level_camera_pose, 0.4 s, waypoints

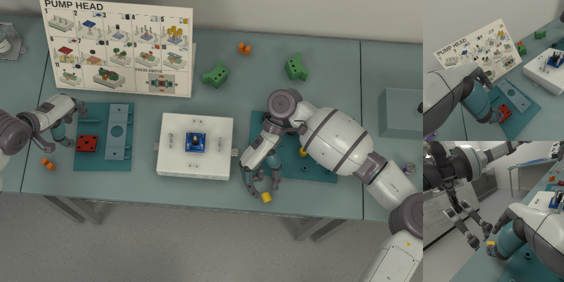R 163 1385 321, 26 71 -66, -93 0 -36, 19, tips 21 31 153, 23 86 155, 9 54 93. L -355 1277 464, 20 98 -6, -32 0 -95, 43, tips 21 -15 153, 21 -101 154, 8 -55 93. Base. Camera 1437, 1 95 32, 100 -1 0
R541846330526571434407500464019t500500500i500500500m500500500 L411819366520598494468500405043t500500500i500500500m500500500 B500500500

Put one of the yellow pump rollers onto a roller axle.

R542854328524571434406499465019t500500501i500500499
